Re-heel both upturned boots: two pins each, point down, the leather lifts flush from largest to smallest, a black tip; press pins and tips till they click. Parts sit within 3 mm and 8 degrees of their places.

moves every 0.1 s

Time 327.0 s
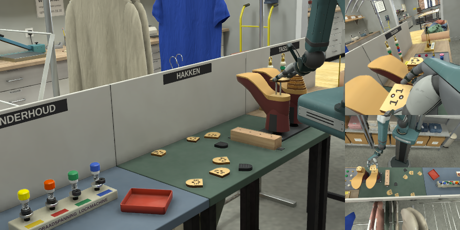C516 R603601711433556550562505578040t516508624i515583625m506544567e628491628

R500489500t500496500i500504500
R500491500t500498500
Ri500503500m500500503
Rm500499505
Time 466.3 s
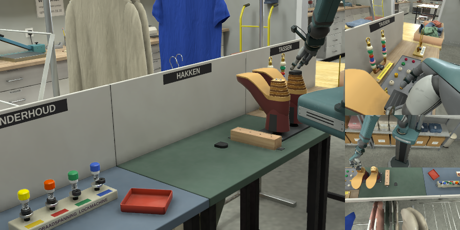C516 R625595738451581531563509577028t515516625i515576626m507543573e636494632

R499500499499495495500
R499499499499492492500t500505500
R499499499499489490500t500504500i500498500
R499500499499490490500t501503499i501495499
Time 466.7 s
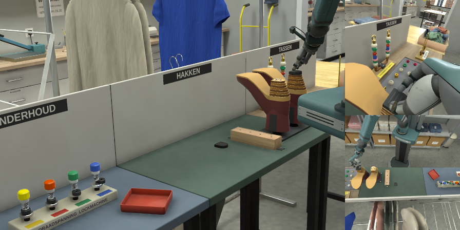C516 R625595738457587524555504583012t515526625i515564626m507543574e636494631

R499500499500492492500t500503500i500500499
R499500499500495496500i500501500
hold
R500504500500500500500
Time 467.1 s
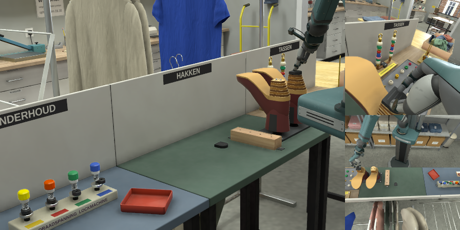C516 R625596737462590521548500588010t515529625i515564625m507544574e636494631

R501509500
R501511499
R501515499
R501518499
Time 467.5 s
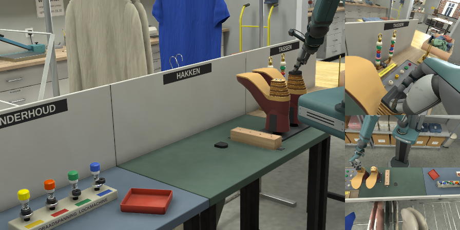C516 R625596737461590522548499587010t516529625i516565625m507544574e636494632

R501520499i499500500
R501521500t497500500
hold
hold
R501510500t496486500i498514500
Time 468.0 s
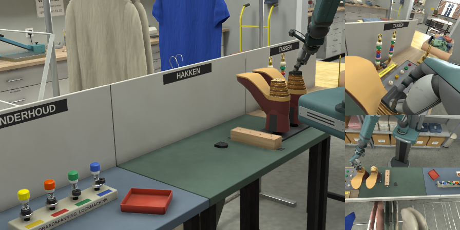C516 R625597737461589523549499587010t517529624i516564625m507544574e636495632

R499499498498499499500t496473499i498527499
R487488491498494497500t495468498i498530498
R472480483498488494500t499482499i500521499
R457484474497482491500t501498500i501502500
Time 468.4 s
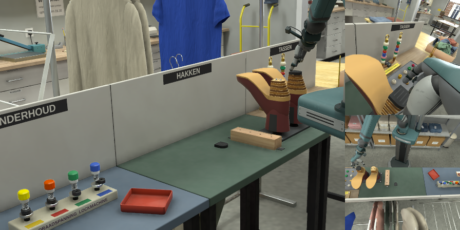C516 R619592733464592516540499592051t513502623i514593624m507544574e634491628

R448493471496478489500t502505501i501494501
R444499469497476489500
R442499468498476489500i500496501
R441499466499475489500
